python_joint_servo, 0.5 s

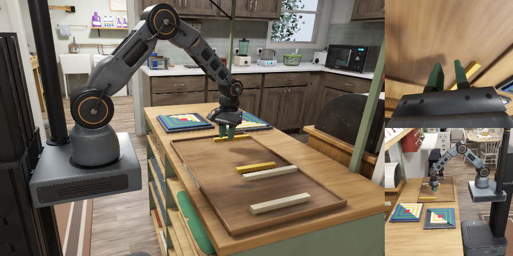R joints -5 35 98 0 46 -29, 553 45 70, 0 0 -100, -56 83 0, 26. Torso joints 512. Base. Camera 103 -757 435, 33 88 -35, 94 -35 2
arm.servo_j([-0.093, 0.619, 1.715, 0.003, 0.795, -0.509])
arm.gripper.move(0.026)
torso.move(0.512)
base.move(0.000, 0.000, 0.000)

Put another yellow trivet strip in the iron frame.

arm.servo_j([0.161, 0.625, 1.706, 0.004, 0.797, -0.423])
